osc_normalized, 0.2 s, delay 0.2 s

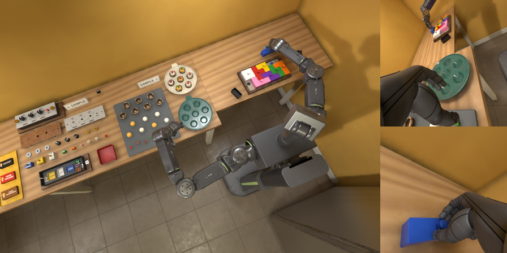R 706 -392 869, 5 -2 -100, 83 -55 6, 23, tips 11 23 106, 16 59 105, 3 60 105, -7 27 56, -16 28 53. L 353 451 972, 0 0 -100, -49 87 0, 53, tips 13 -7 105, 18 -73 106, 3 -73 105, -7 -28 56, -16 -28 52. Base. Camera 3 449 2175, 28 -6 -96, -38 -93 -5

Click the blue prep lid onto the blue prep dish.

[-0.002, -0.004, 0.008, 0.023, 0.044, -0.001, 0.28, 0.030, 0.035, -0.006, 0.000, 0.000, 0.000, 0.000, 0.000, 0.000, 0.000, 0.000, 0.000, 0.000, 0.000, 0.000, 0.000, -0.002, 0.001, 0.000, 0.000, 0.000, -0.33, 0.000, 0.000, 0.000, 0.000, 0.000, 0.000, 0.000, 0.000, 0.000, 0.000, 0.000, 0.000, 0.000, 0.000, 0.000, 0.000, 0.000, 0.000]
